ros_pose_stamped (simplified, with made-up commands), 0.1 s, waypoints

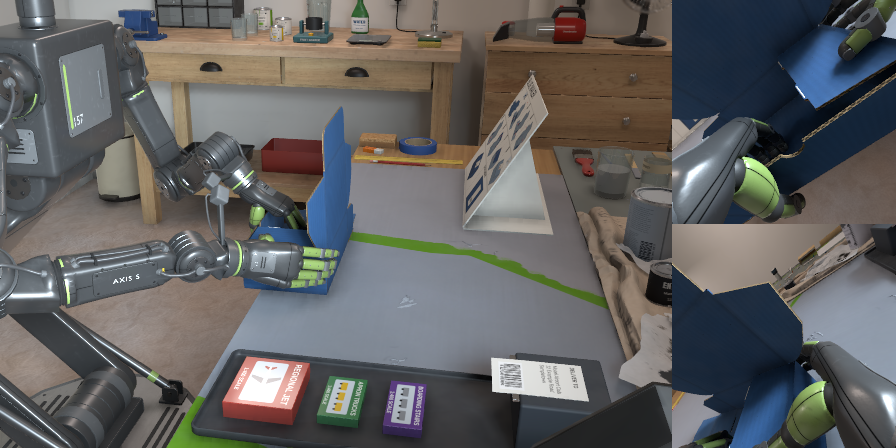R 513 -90 802, 16 95 -28, 98 -19 -9, 96, tips 19 -16 120, 21 115 119, 4 112 122, -12 111 120, -28 106 101. L 436 55 734, 8 0 -100, -100 2 -8, 56, tips 15 -13 125, 21 -83 125, 3 -84 124, -12 -77 121, -28 -79 109. Base. Camera 768 -1213 1324, -15 91 -38, 99 17 0
right_pose: {position: {x: 0.5129, y: -0.0898, z: 0.8017}, orientation: {x: -0.634, y: -0.491, z: -0.438, w: 0.407}}
right_gripper: {position: 0.0960}
right_thumb: {thumb_x: 0.0193, thumb_y: -0.0158, thumb_z: 0.1204}
right_index: {index_x: 0.0208, index_y: 0.1145, index_z: 0.1192}
right_middle: {middle_x: 0.0042, middle_y: 0.1117, middle_z: 0.1222}
right_ring: {ring_x: -0.0124, ring_y: 0.1113, ring_z: 0.1199}
right_little: {little_x: -0.0285, little_y: 0.1058, little_z: 0.1013}
left_pose: {position: {x: 0.4363, y: 0.0550, z: 0.7337}, orientation: {x: -0.700, y: 0.713, z: -0.030, w: 0.029}}
left_gripper: {position: 0.0558}
left_thumb: {thumb_x: 0.0151, thumb_y: -0.0127, thumb_z: 0.1247}
left_index: {index_x: 0.0209, index_y: -0.0832, index_z: 0.1250}
left_middle: {middle_x: 0.0034, middle_y: -0.0840, middle_z: 0.1245}
left_ring: {ring_x: -0.0120, ring_y: -0.0768, ring_z: 0.1213}
left_little: {little_x: -0.0278, little_y: -0.0786, little_z: 0.1089}
base: {forward: 0.0000, left: 0.0000, turn_left: 0.000}

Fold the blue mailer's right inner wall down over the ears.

right_pose: {position: {x: 0.5129, y: -0.0888, z: 0.7980}, orientation: {x: -0.633, y: -0.495, z: -0.436, w: 0.405}}
right_thumb: {thumb_x: 0.0152, thumb_y: -0.0172, thumb_z: 0.1198}
right_index: {index_x: 0.0210, index_y: 0.1131, index_z: 0.1202}
right_middle: {middle_x: 0.0042, middle_y: 0.1120, middle_z: 0.1221}
right_ring: {ring_x: -0.0121, ring_y: 0.1084, ring_z: 0.1208}
right_little: {little_x: -0.0285, little_y: 0.1067, little_z: 0.1010}
left_pose: {position: {x: 0.4369, y: 0.0541, z: 0.7366}, orientation: {x: -0.699, y: 0.714, z: -0.022, w: 0.023}}
left_gripper: {position: 0.0536}
left_thumb: {thumb_x: 0.0151, thumb_y: -0.0131, thumb_z: 0.1242}
left_index: {index_x: 0.0210, index_y: -0.0809, index_z: 0.1252}
left_middle: {middle_x: 0.0036, middle_y: -0.0820, middle_z: 0.1247}
left_ring: {ring_x: -0.0120, ring_y: -0.0767, ring_z: 0.1213}
left_little: {little_x: -0.0278, little_y: -0.0792, little_z: 0.1089}
base: {forward: 0.0000, left: -0.0003, turn_left: 0.000}
